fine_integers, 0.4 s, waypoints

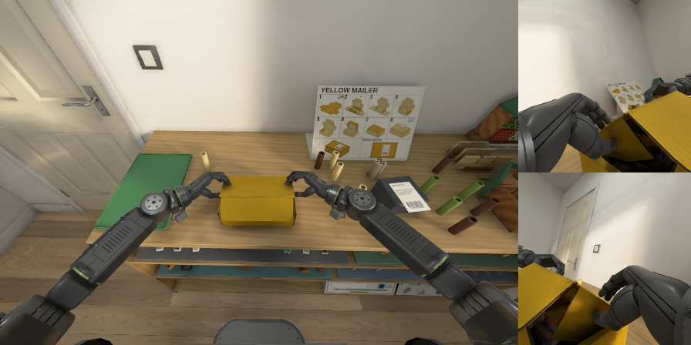R 507 -101 116, 16 78 -61, 73 32 61, 23, tips 11 22 104, 17 56 105, 4 58 105, -10 55 103, -23 55 92. L 504 105 117, 19 -78 -60, -73 30 -61, 22, tips 11 -21 104, 18 -56 104, 3 -56 105, -10 -55 103, -23 -55 92. Base. Head 0 49. Camera 130 0 620, 66 0 -75, 0 -100 0
50677,-10089,11561,-11546,-23669,-12660,2283,1121,2155,10395,1736,5596,10508,363,5799,10471,-1044,5461,10274,-2318,5546,9161,50393,10514,11720,11849,-23662,12826,2197,1095,-2126,10360,1764,-5577,10429,314,-5589,10452,-1039,-5547,10257,-2292,-5465,9188,0,0,0,-18,8502

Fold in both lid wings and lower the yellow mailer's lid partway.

50695,-9951,11395,-11552,-23611,-12636,2568,1311,2007,10397,1733,5694,10523,362,5926,10473,-1047,5348,10260,-2322,5528,9159,50451,10419,11543,11866,-23615,12796,2494,1305,-2013,10455,1764,-5777,10529,314,-5689,10552,-1136,-5554,10200,-2284,-5449,9186,12,17,0,-29,8474
